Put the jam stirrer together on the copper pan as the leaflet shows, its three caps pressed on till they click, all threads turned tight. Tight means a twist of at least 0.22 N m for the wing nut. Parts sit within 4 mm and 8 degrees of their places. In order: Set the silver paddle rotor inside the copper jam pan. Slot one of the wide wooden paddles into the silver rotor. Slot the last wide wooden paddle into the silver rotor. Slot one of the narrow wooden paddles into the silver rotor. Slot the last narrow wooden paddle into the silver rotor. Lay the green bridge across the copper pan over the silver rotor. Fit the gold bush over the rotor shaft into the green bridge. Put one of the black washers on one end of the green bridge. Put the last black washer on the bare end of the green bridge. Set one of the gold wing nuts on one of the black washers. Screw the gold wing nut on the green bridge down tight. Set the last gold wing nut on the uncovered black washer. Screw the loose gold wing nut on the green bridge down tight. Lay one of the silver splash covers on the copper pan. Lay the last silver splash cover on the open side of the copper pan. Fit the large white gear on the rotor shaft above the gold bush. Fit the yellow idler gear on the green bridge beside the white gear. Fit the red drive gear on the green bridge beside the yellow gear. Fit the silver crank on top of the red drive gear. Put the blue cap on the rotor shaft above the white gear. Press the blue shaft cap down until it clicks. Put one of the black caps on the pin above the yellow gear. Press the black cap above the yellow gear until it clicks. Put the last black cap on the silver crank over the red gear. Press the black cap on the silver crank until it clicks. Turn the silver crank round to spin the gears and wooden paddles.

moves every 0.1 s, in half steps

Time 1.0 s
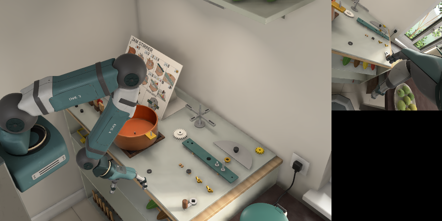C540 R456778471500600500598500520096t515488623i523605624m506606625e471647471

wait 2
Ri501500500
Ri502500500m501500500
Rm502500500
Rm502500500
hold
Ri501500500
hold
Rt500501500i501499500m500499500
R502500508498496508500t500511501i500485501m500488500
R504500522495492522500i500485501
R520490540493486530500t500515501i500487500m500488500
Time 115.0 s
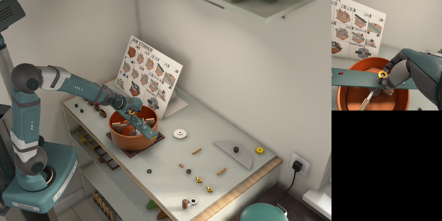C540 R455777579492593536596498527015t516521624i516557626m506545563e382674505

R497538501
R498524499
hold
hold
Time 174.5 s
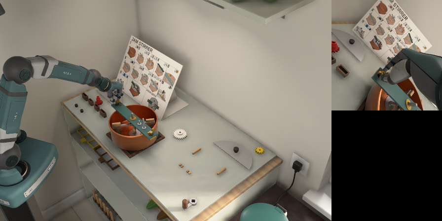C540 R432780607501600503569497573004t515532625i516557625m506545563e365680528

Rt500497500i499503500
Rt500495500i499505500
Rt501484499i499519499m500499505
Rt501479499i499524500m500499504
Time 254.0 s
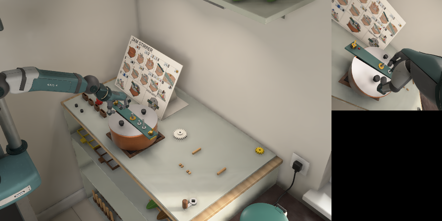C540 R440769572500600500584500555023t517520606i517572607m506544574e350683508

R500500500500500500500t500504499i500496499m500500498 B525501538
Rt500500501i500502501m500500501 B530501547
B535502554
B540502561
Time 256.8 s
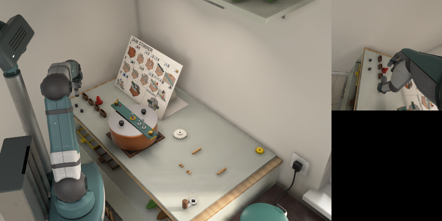C540 R387769612500600500488500599022t516521606i517573608m506544574e404683503

hold
hold
hold
hold
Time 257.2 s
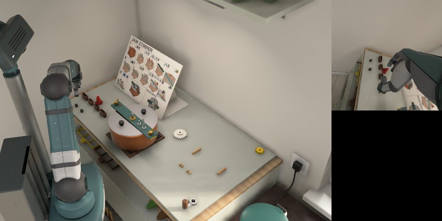C540 R386769612500600500488500599022t516521606i517573608m506544574e404683503

hold
R543504487500508500500 B500500500
R587508473500516500500
R611508466500520500500
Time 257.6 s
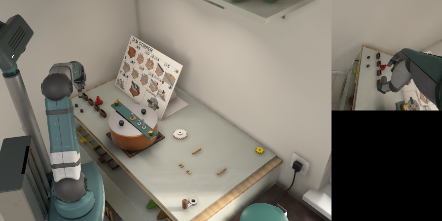C540 R394770610500600500493500600022t516521606i517573608m506544574e406682500

R611508466500520500500
R610510468500522500500
R612512469500522500500
R613510467500522500500
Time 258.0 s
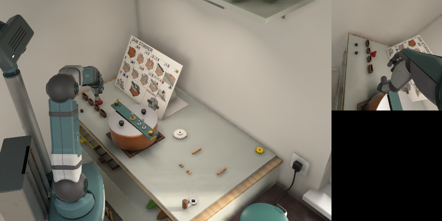C540 R416772603499600500508500600022t516521606i517573608m506544574e412679495

R613510467498522499500
R614510468498522499500
R615510466498522499500
R615510466501522498500
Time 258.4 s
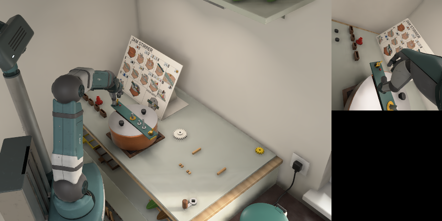C540 R438774597499600500524501597022t516521606i517573608m506544574e417678493

R614512465501522498500
R613516467500522500500
R613520467500524500500
R611524466500522500500
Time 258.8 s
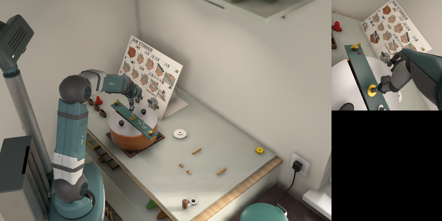C540 R460777590499600500539500592022t516521606i517573608m506544574e423679493

R611528466500522500500
R611532466501520498500
R609534465501520498500
R605542465500520500500
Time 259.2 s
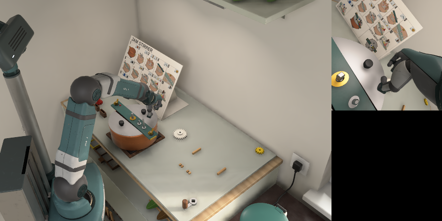C540 R482783584500600500553500585022t516521606i517573608m506544574e431682495

R601550468500518500500
R595562471500516500500
R589568473501516498500
R586572471500516500500
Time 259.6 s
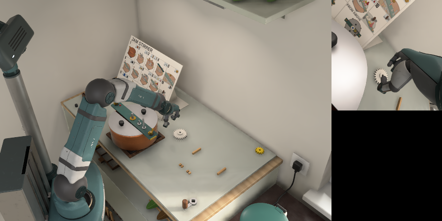C540 R501795578499600500563500578022t516521606i517573608m506544574e442688500

R579568474500514500500
R552544482
R521518491
R503500495501500498500
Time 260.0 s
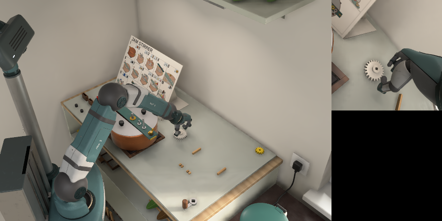C540 R511805575499600500568501573022t516521606i517573608m506544574e449694503

hold
R501502503
R491518518500496500500
R480534530500492500500
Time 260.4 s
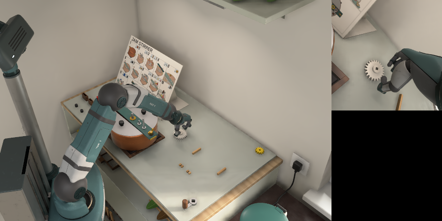C540 R511806576500600500568500574022t516521606i517573608m506544574e450695504

R481542526
R491540513
R498524504
hold
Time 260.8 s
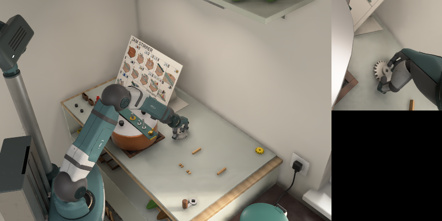C540 R509813579500600500566501576022t516521606i517573608m506544574e451699508

hold
Ri499501500
Rt501505500i500495500
hold
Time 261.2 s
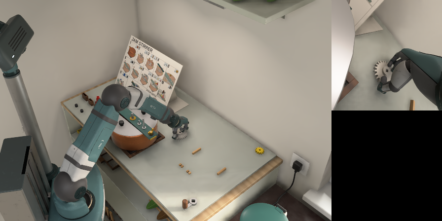C540 R508814580500600500566500576022t517521607i517572607m506544574e451699508

hold
Ri500496501
Rt500502500i501496501
Ri501495500
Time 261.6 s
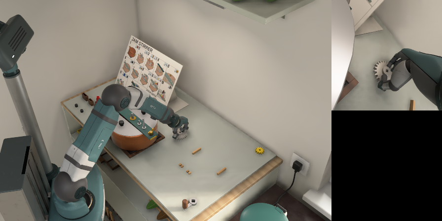C540 R508814580500600500566500576014t517526607i517567608m506544574e451699508

Rt500503500i500495500
Rt500499500i500499500
Rt500502499i500498499m500500499
Rt501505497i501495497m500500497
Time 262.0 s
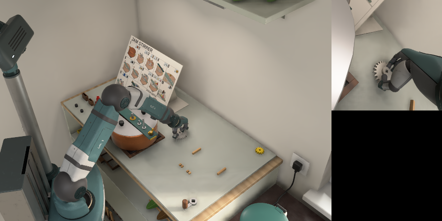C540 R508814579500600500566500576013t517526607i518564608m506544574e451699508

Rt501507497i501494497
Rt500507498i501493498m500500497
Rm500500497
Rm500500497
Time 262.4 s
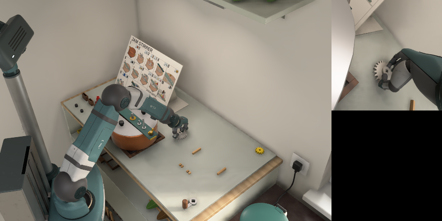C540 R508814579500600500566500576011t517528606i518564608m506544570e451699508

Rm500500497
R498494499
R487460500500498500500t501506497m500500497
R470420500500496500500
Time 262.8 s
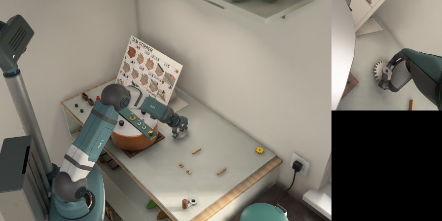C540 R508811580500600500565500576010t517528607i518564608m506544567e450698507

R456396502500494500500
R449396502500492500500m500500497
R444402502500490500500
R436408502500490500500
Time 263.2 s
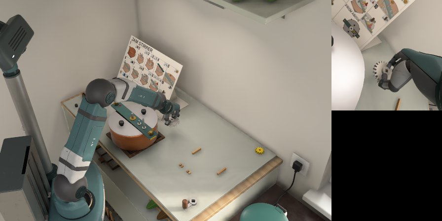C540 R498790580500600500561500579010t518528607i518564608m506544564e439686498

R419424503500488500500
R405442504499484502500
R395454505499482502500
R393458505499482502500
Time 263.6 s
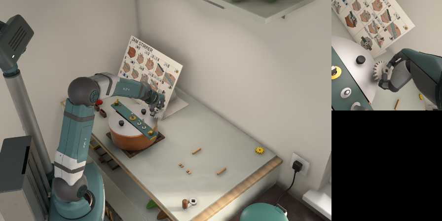C540 R480777580500600500553500585010t518529607i518564608m506544563e428679489

R391460505500480500500
R398462505500480500500
R432476505499488502500
R470490502
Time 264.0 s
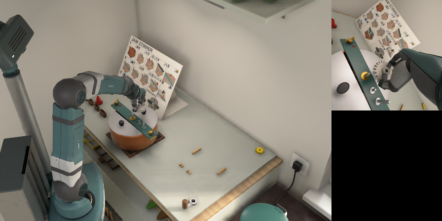C540 R462770580501600500542500591010t518529607i518564608m506544563e420675482

hold
hold
hold
hold
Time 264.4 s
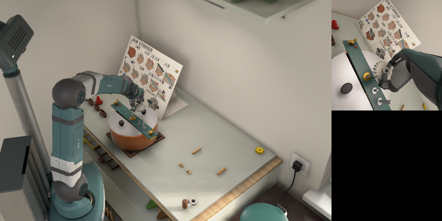C540 R461770580500600500542500591010t518529607i518564608m506544563e420675482

R499500502
hold
hold
R500500500
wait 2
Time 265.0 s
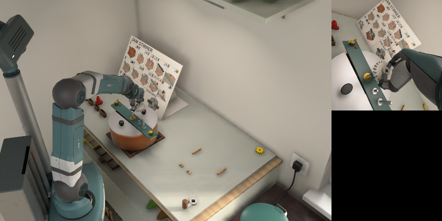C540 R461770581500600500542500591010t518529607i518564608m506544563e420675483

R496502498508512506500
R492504494513524514500
R490506493517530518500
R490508493517530518500
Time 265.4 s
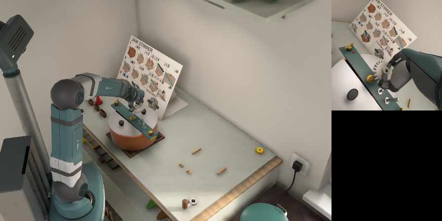C540 R459771580491599510556497583010t518529607i518564608m506544563e419674481

R490508493519530519500
R489508492519530519500
R489506492518530521500
R489508492518528521500t499506497i501492496m500501500
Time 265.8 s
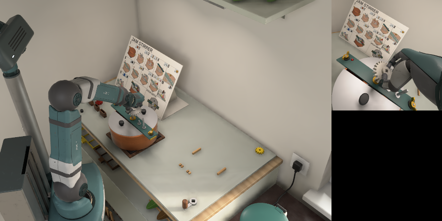C540 R456772579482595524571496571010t518529607i518564608m506544563e418674479

R490508493518528521500
R490510493519526519500
R494510494511516513500
R496512498
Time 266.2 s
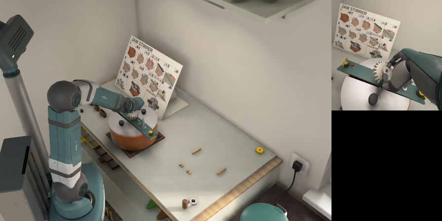C540 R454774579475589538582498557011t517529607i518564608m506545563e418673477

R500514500
R500514500
R499512502
R499510502
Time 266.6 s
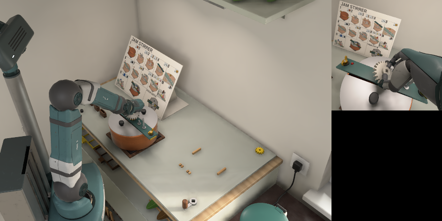C540 R454777579475589538582499557011t517529607i518564608m506545563e418674479

R499508502
hold
hold
hold
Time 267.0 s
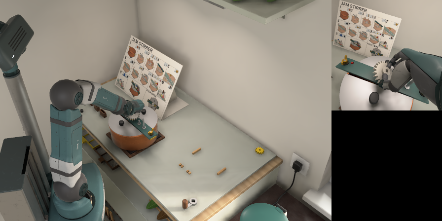C540 R454778579475589538582499557011t517529607i518564608m506545563e419674480

R499500502492490494500
R498498504484480487500
R499498506482476483500
R498500504482474483500
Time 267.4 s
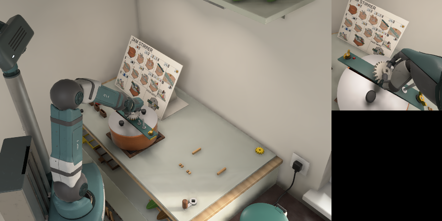C540 R454778579479594526574498568011t517529607i518564608m506545563e419674481

R498500504484474483500
R498502504484474483500
R498502504486474484500
R498502504486472484500
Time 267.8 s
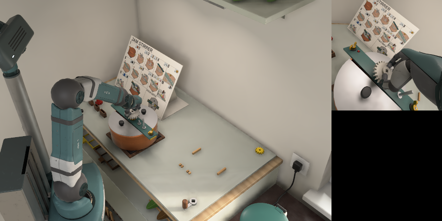C540 R454778579487598512559498581011t517529606i518564608m506545563e419675482

R498504504487472482500
R498506504489472483500
R496512503491476484500
R496518503493480487500
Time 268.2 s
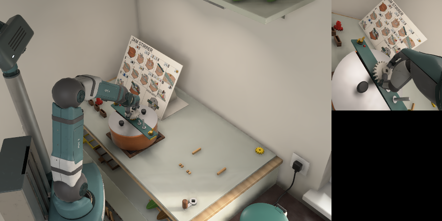C540 R454779579497600503543498590011t517529606i518564608m506545563e420675484

R497526501498488492500
R499528502
R498520499
R498510499500500500500
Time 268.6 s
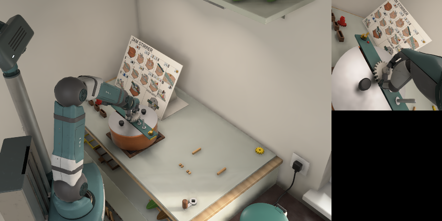C540 R454783580499600503540498592011t517529606i518564608m506545563e421676486

hold
R500500500
Rt500504498i501494497
Rt500501499i500498499
Rt500499500i500501500
Rt500496500i500503500
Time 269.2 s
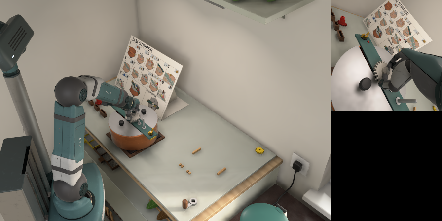C540 R454784580499600502540498592011t517528606i517565608m506545563e421676487

Rt499494501i499505500
Rt499492500i499507499m500499505
Rt499496500m500498507
Ri500503500m500498508
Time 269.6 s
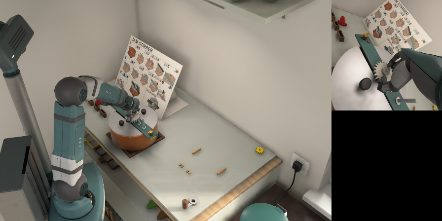C540 R454783580499600503540498592022t516521607i517572607m506544567e421676487

R500496500t500501500m500500506
R500476500m500501504
R500456500m500501503
R500464500
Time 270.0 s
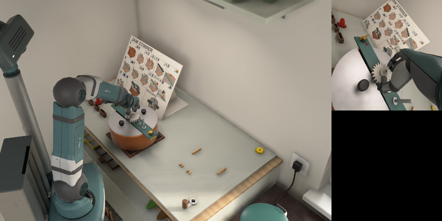C540 R454779580499600503540498592021t516522607i517573608m506544573e420675484

R500484500
hold
R500500500
hold
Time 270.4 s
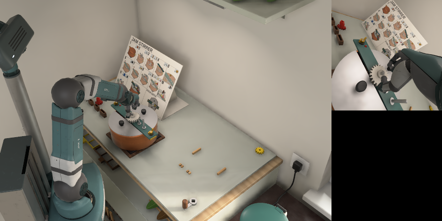C540 R454777580499600503540498592021t516522607i517573608m506544574e419675483

hold
Rt501499501i500501502m500500501
Rt501495508i500507510m500501511
Rt503483516i501520517m499512533
Rt500473516i505528514m499541547
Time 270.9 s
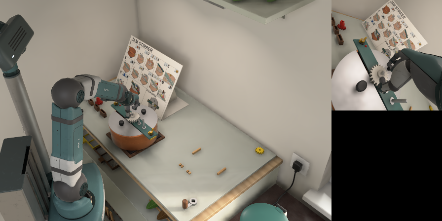C540 R454777580499600503540498592031t518516615i517581618m506544586e419675483

Rt500472509i505522507m500555540
Rt498482502i506510501m502551520
Rt498491498i504505499m501530503
Ri502503499m501513499
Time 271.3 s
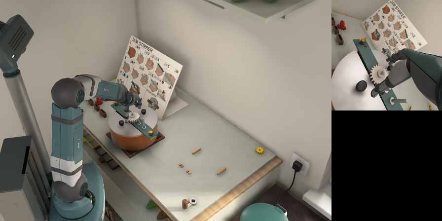C540 R454777580499600503540498592096t517490624i523603625m506602626e419675483

hold
Rt499499500
hold
hold
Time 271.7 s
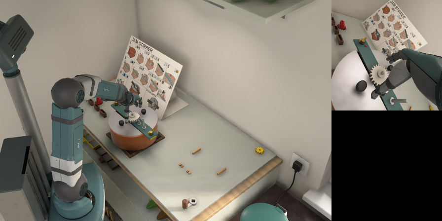C540 R454777580499600503540498592096t515487623i524606624m506606625e419675483

hold
R533474488501508498500t500505501i500492501m500494500
R566450478504514497500t500512501i500485501m500488500
R585438473506518497500t500512501i500485501m500488500
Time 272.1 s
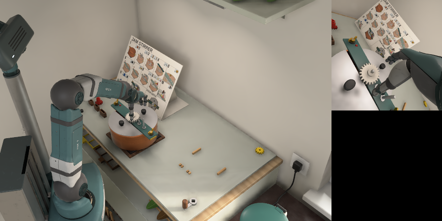C540 R462771577500600504545496589086t515495624i524595625m506598625e419674480

R588446470506520497500t500513500i500488500m500488500
R595466471505520496500t500512500i500488500m500488500
R601492468505522496500t500513500i500488500m500488500
R604514467505522496500t500513500i500488500m500488500
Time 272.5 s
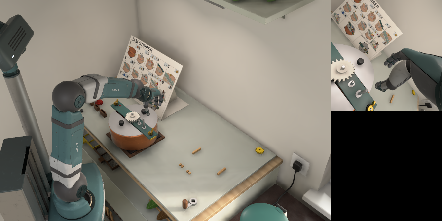C540 R481766572504600508558491581057t515510624i524580625m506584625e421674477

R605524465505522496500t500512500i500488500m500488500
R604528467506520494500t500510500i500488500m500488500
R603528464506520494500t500509500i500488500m500488500
R603528464506518494500t500509500i500495500m500488500
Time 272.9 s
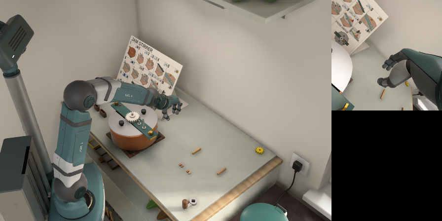C540 R502771565508599511569487571031t515522624i524566626m506570625e429676481

R602528466504518493500t500510500i500494500m500495500
R602530466504518493500t500509500m500494500
R604528467504518493500t500503499i500495499m500497499
R602528466504516493500t501515495i499490497m499489496
